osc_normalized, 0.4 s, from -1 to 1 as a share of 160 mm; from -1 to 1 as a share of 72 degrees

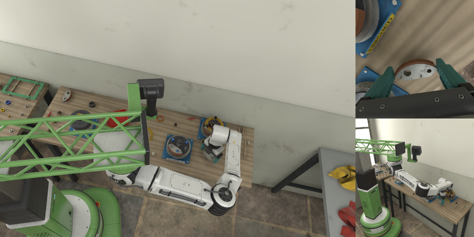R 756 162 47, 0 0 -100, 53 -85 0, 89. Base. Camera 374 -378 1313, 16 52 -84, 98 -15 10

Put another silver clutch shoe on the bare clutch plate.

[-0.403, 0.258, 0.394, 0.002, 0.000, 0.385, -0.72, 0.000, 0.000, 0.000]
